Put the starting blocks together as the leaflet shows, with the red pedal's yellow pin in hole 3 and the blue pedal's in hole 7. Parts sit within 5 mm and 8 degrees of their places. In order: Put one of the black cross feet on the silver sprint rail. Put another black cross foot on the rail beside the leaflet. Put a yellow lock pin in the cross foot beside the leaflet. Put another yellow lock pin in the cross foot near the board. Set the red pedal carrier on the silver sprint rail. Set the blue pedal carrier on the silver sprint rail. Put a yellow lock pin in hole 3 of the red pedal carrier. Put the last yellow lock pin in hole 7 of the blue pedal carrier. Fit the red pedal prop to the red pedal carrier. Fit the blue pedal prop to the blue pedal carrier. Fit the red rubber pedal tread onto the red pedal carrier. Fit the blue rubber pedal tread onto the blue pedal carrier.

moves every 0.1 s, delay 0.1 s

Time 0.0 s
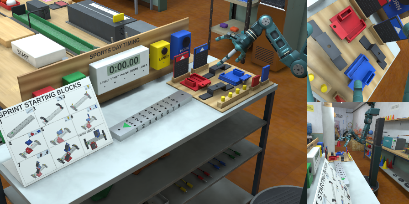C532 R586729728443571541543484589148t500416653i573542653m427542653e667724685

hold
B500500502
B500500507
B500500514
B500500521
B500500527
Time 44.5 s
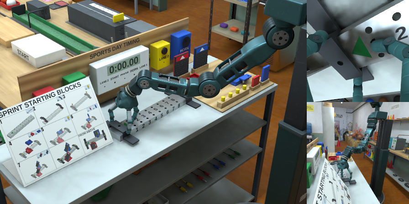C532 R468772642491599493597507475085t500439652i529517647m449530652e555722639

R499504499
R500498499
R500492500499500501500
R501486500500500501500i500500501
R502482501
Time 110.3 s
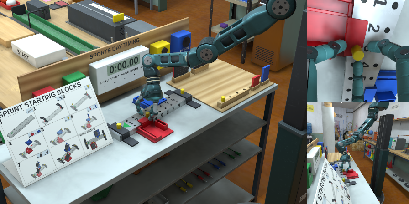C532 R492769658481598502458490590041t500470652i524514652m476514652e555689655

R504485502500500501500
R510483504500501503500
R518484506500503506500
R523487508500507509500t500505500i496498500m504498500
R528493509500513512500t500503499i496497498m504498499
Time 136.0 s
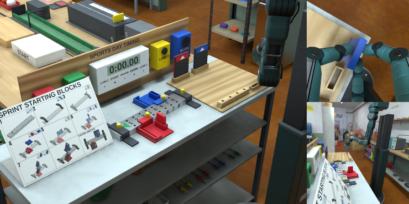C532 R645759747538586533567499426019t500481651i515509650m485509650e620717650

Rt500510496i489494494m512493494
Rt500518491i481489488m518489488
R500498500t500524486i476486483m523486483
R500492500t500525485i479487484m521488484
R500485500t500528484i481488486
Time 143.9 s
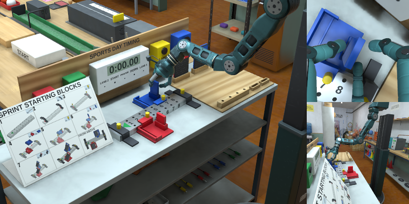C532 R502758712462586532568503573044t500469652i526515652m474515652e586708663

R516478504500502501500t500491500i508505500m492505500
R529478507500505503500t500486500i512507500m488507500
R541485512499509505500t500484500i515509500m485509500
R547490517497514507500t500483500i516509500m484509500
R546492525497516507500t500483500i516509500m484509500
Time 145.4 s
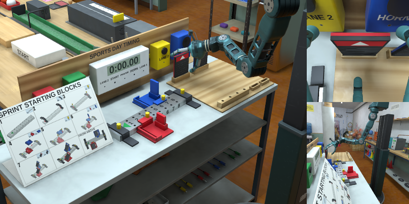C532 R540747754450567555586538533132t500425653i564537653m436537653e606713665

hold
hold
hold
R499500500
R499504501
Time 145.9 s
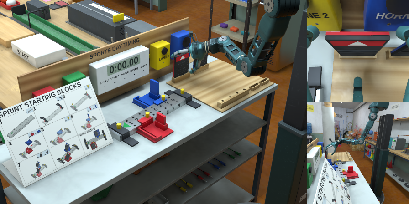C532 R540747754450566555587537533132t500425653i564537653m436537653e606712666

R500510500
R500515500
R500518500
R500520500
R500520499
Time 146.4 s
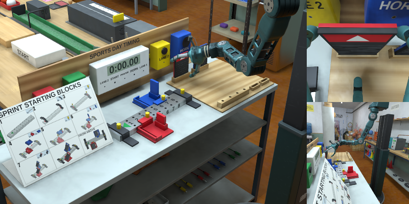C532 R540755754450567555587537533132t500425653i564537653m436537653e606712666

R500519500t500507500i496498500m504498500
R500516500t500512500i491495500m509495500
R500511500t500512500i490494500m509495500
Ri491495500m509495500
Rt500493500i501501500m503498500
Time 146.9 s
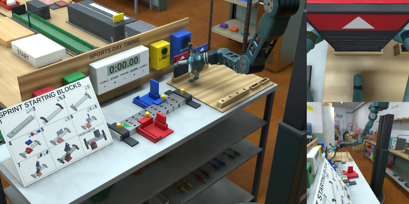C532 R539763754450566556586537534113t500435652i557533653m444532653e605711669

Rm503498500
Rt500502501i492495501m506496500
R499499501t500515501i481489500m516491499
Rt500521500i475485498m521488498
R499499500
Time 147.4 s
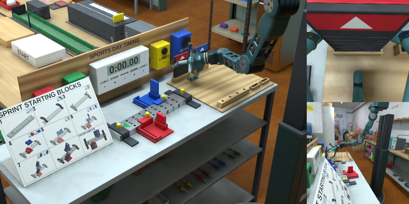C532 R539763754450567555587537533098t500434653i553531653m461522652e605711669

Rt500521499i475485497m512493498
R500498501
R500496501m503498499
R500493501
R500488500
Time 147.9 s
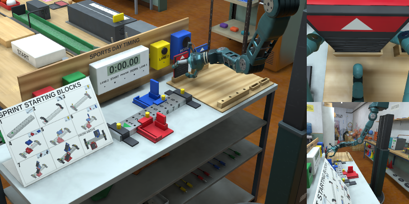C532 R539761754450567555587537533087t500437653i553530653m472516650e605711669

R500484499
R500482499
R500483499
R501488500
hold
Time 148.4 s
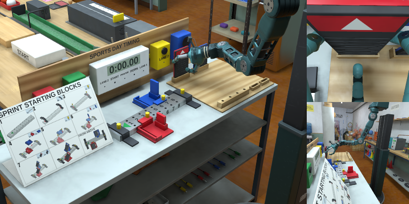C532 R539754754450567555587537533087t500437653i553530653m473516650e606712667

hold
R500499499
hold
hold
R498493494500499500500
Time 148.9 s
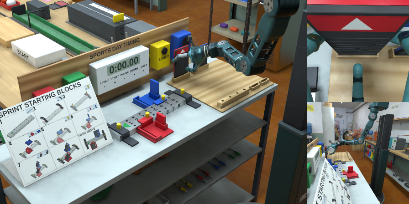C532 R539753754450567555587537533087t500437653i553530653m473516650e606712667

R495487486501498498500
R492483477504493492500
R489481470506488487500
R489482469508483483500
R490485472511479480500
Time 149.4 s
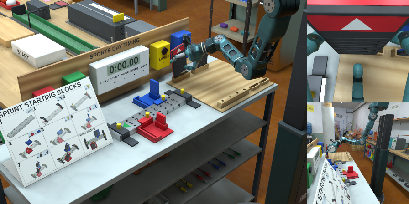C532 R535745741453571552584518551087t500437653i553530653m473516650e605714661

R491488475514477481500
R492490476515475483500
R492491476516475485500
R492492476518475487500
R492494475520475490500
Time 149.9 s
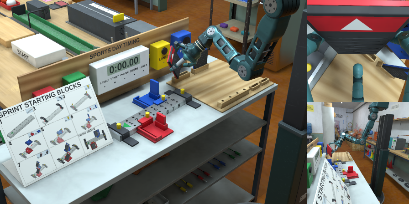C532 R530740728452570553551473582087t500436652i553530653m473516650e602714659

R492494474520475491500
R492495474520476491500
R492496475521476491500
R492497474521476490500
R492497473520476489500
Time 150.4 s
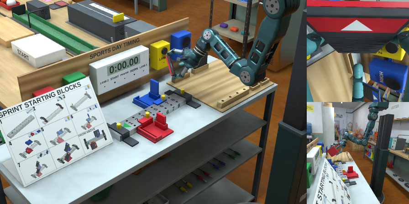C532 R525738713439559553504435576087t500436652i552530653m473516650e603716651

R491497473520476488500
R491498473520477488500
R491499473520477487500
R491499474520477487500
R491499474520477487500
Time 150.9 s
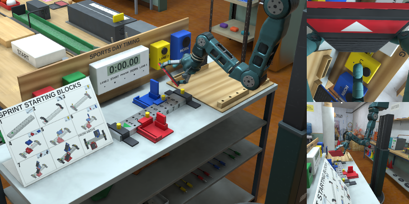C532 R520737700431556546462418543088t500436652i552530653m473516650e603717646

R491499473520477488500
R491500473520477488500
R491500473521477488500
R491500474521477488500
R491500474520477488500
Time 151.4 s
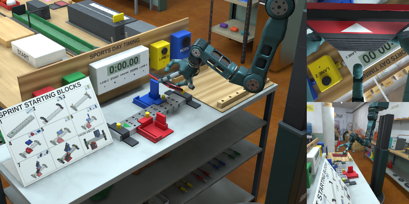C532 R515738683426557535435427480088t500436652i553530653m473516650e604717641

R491501475519477486500
R491501476519477484500
R491502476518478483500
R491502476517478482500
R492502477515478481500
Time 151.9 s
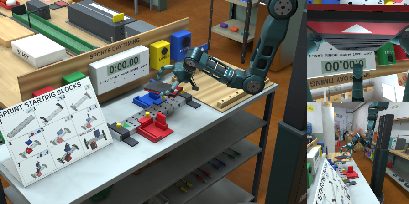C532 R510739670432569525438464431088t500436652i553530653m473516650e599717638

R492503478514478480500
R492504479513478479500
R491505480511477478500
R492505481509477478500
R492505481507477478500i475487497
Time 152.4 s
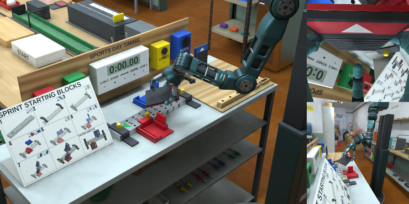C532 R506742658455587518468503405088t500436652i553530653m473516650e589713635

R492506481505477476500i475487497
R492507482504477475500i474487497
R491508481501478474500i474487497
R491510479499481474500i474487497
R490515476499484478500i474487497
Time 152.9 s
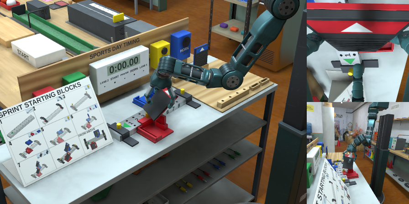C532 R502748647495599512514512402087t500436652i553530653m473516650e572705631

R489518473498487484500i474487497
R493517479499493492500i474487497
R497514489i475487497
R500508496i474487497
R500501499499500501500i474487497
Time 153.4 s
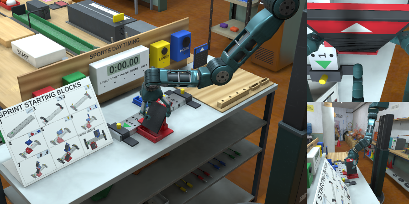C532 R499756638509599511527508404087t500436652i553530653m473516650e564699627

Ri474487497
R500499501500500500500i474487497
R501499500500500500500i474487497
R501498501497500502500i474487497
R501499502495499505500i474487497
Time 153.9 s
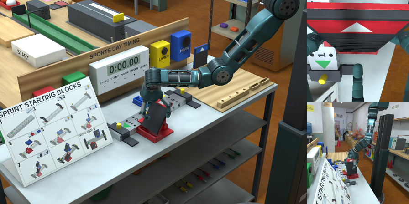C532 R499756638507599508528506404087t500436652i553530653m473516650e565700627

R502503502496499504500i474487497
R502507501498500502500i474487497
R500509500i474487497
R500510500499500501500i474487497
R500508501497500503500i474487497
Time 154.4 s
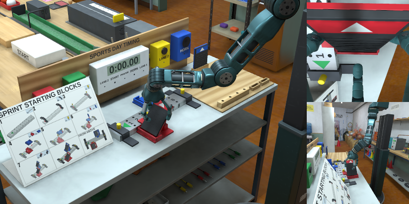C532 R499760638502600504528503404087t500436652i553530653m473516650e568703629

R502506502496500504500i474487497
R502502502497500503500i474487497
R501500500i474488497
Ri474488497
Ri474488497
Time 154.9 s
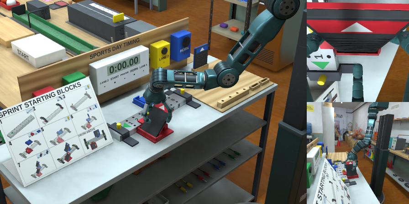C532 R499762639498600499528500404087t500436652i553530653m473516650e571705631

Rt500515500i480491499
R500500500t500505500i493497500
Rt500499500i501500500
Rt500499500m499501500
Rt500499500i501500500m498501500
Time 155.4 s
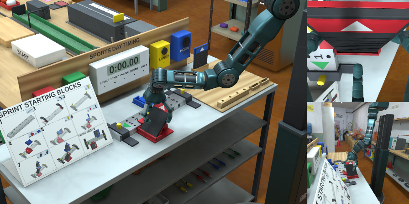C532 R499762639498600499528500404091t500434652i555532652m473516650e571705630

Rt500499500i501500500m497502500
R501500500t500496500i504502500m493504501
Rt500491500i509505500m482510502
Rt500487500i513508500m473515502
Rt500489500i514508500m469518501
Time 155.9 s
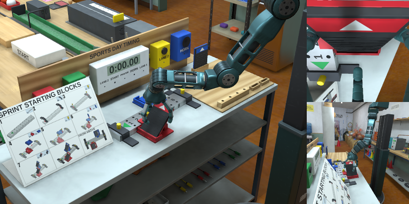C532 R500762639498600499528500404119t500423652i565537653m455526653e571705630

Rt500493501i508505500m477514500
Rt500497500
Rt500501500i499500500
Rt500503500i498499500m498501500
R501499501t500503500i497498500
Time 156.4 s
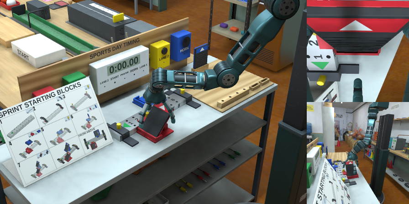C532 R500762639498600499528500404146t500418653i572541653m431540653e571705630

R505495505
R511490510t500503500i498499500m502499500
R518486517500503502500t500504500i496498500m504498500
R525484524501507504500t500504500i496498500m504498500
R529486526502515511500t500501500i499500500m501500500
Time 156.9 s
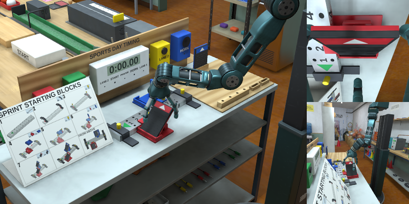C532 R507756646495600500523501403136t500424653i566538653m434538653e579709634

R530490526502522517500t500503501i494497502m506497502
R527493522501525520500t500499500i499499500m501500500
R522495519500526520500t500502501i495497501m505497501
R519496517498526520500t500509501i488493501m512493501
R519496516496526519500t500502500i499499500m501499500
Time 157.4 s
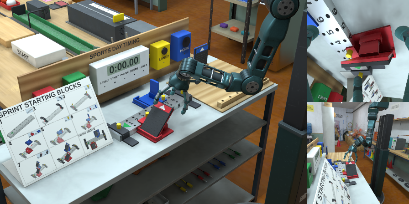C532 R520752658461592510476501403123t500428654i560534654m441534654e601717636

R519496517495526519500t500498498i505503498m494503498
R518496518494526519500
R519496519492526519500
R519496519490526518500
R518496520489525518500
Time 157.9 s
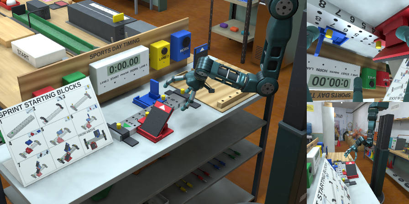C532 R529750667441577522440476424131t500426652i564537652m436537652e614718636

R518495521489525518500
R518494521488526517500
R518494522486526516500
R518494523486525515500
R518494524486525515500
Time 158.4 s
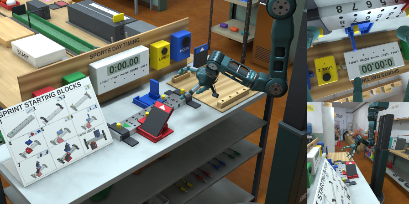C532 R540746681432563539427437474132t500426652i564537652m436537652e625718633

R517494524485525515500
R517494525485526515500
R517493526485525515500
R516493525486524515500
R515493526486525516500
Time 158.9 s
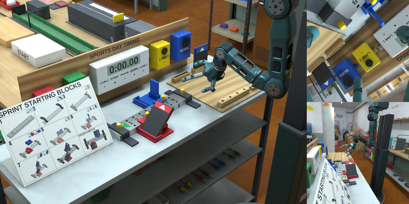C532 R549742695437557554449418527132t500426652i564537652m436537652e624718630

R515493527485525517500
R514493527485524517500
R513494527486524516500
R513494528486524516500
R512493528485524517500
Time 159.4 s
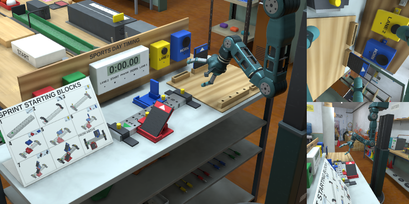C532 R557738711448555565497423563132t500426652i564537652m436537652e619718633

R512493528485524517500
R512493528485524516500
R511493529485525516500
R510493529485525516500
R510494528485524516500
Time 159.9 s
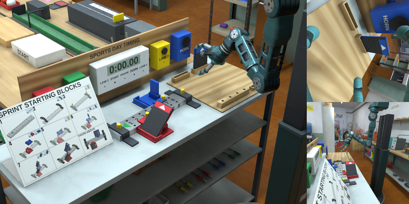C532 R564735727462561569551451571132t500426652i564537652m436537652e615718643

R510494528485524516500
R509494527484524514500
R509494527482524513500
R509494528480524511500
R508494530479523508500
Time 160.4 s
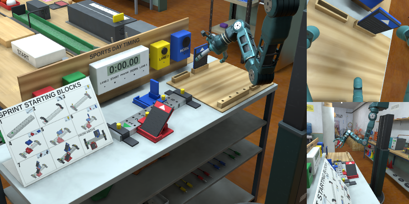C532 R569732742475575561587490548132t500426652i564537652m436537652e612716657

R509493535479521505500
R511493537482518503500
R510493531489512502500
R507495522496505501500
R504497511
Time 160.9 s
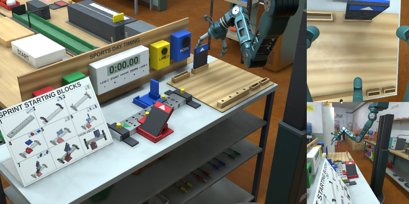C532 R574729759485588544597505523132t500426652i564537652m436537652e610707678

hold
R500499499500500500500
hold
hold
R500501500
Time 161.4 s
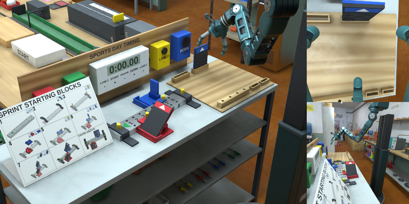C532 R575728759485588544597505523132t500426652i564537652m436537652e610707679

R500506500e500506499
R500513500e500514499
R499519500e500520499
R499521500e500521499
R500517500e500518500
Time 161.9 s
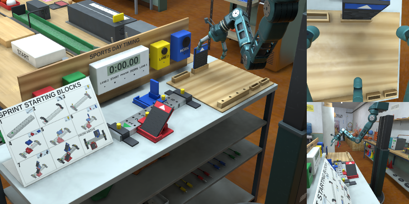C532 R574736759485588544597505523132t500426652i564537652m436537652e610714679

R500509500e500511500
hold
hold
hold
hold
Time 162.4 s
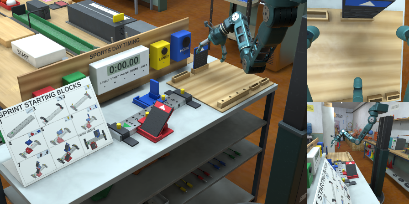C532 R574738759485588544597505523132t500426652i564537652m436537652e610717679

R498502507501500502500
R496503514501499505500
R495503519501498508500
R494504523502498511500
R493504526503498514500
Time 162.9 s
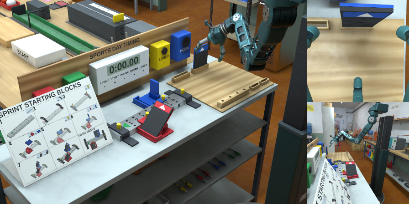C532 R572740767473585546595516525132t500426652i564537652m436537652e611714683

R493505526503497514500
R494507522503498511500
R495509517503498508500
R497512510501499505500
R499514504
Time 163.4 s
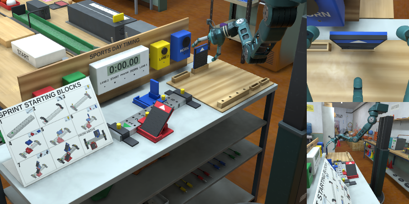C532 R568744778457577547590533530132t500426652i564537652m436537652e614709690

R499509500
hold
hold
R500500500
R500501500
R500507500
